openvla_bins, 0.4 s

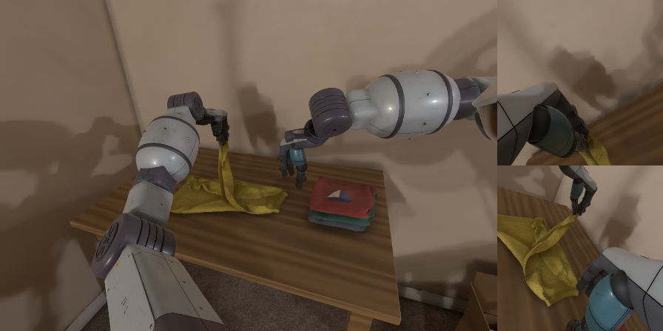R 132 33 764, 5 88 48, -33 -44 84, 54, tips 21 21 153, 30 95 155, 6 95 155. L -101 -101 993, 15 69 70, -29 71 -64, 0, tips 21 -49 154, 30 -68 156, 6 -63 155. Base. Camera 551, -5 -88 -48

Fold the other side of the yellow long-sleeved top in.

128 128 128 128 128 128 114 128 128 128 128 128 128 128 128 128 139 147 162 137 127 123 0 128 128 128 128 128 128 128 128 128 128 128 128
